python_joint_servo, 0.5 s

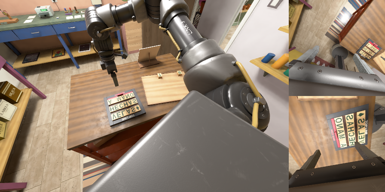R joints 111 26 -119 92 -71 19 84, 555 -239 1064, 0 0 -100, -94 34 0, 110. L joints 137 6 -143 63 -78 62 129, 583 237 1314, 1 0 -100, 0 -100 0, 110. Torso joints 800. Base. Head -43 53. Camera 88 -51 1491, 45 -41 -79, -68 -73 -1
right.servo_j([1.945, 0.454, -2.069, 1.601, -1.237, 0.337, 1.467])
right.gripper.move(0.110)
left.servo_j([2.399, 0.112, -2.502, 1.093, -1.363, 1.075, 2.256])
left.gripper.move(0.110)
torso.move(0.800)
base.move(0.000, 0.000, 0.000)
head.move(-0.751, 0.919)

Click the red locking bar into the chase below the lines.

finish()
